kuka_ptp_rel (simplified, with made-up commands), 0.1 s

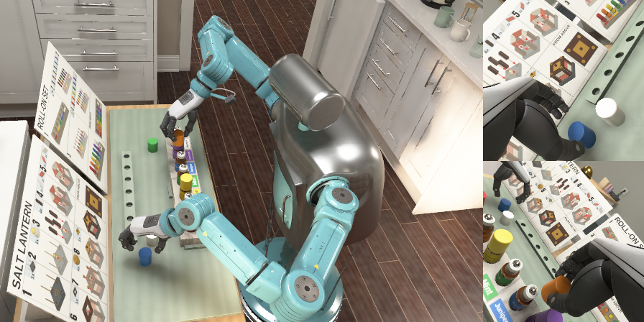R joints 141 38 -88 120 88 -79 66, 494 -76 171, 6 2 -100, 94 34 6, 25, tips 15 27 124, 22 66 125, 4 68 125. L joints 110 56 -76 107 75 -69 32, 613 227 74, 7 -3 -100, -94 35 -7, 49, tips 15 -15 124, 21 -79 125, 4 -78 125. Torso joints 135. Base. Camera 641 880 996, -25 -69 -68, -97 22 13

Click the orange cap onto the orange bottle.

R: PTP_REL {A1 0.40, A2 -4.40, A3 -0.36, A4 -2.43, A5 -0.29, A6 0.14, A7 2.04}
R: GRIP(9.9)
L: GRIP(49.0)
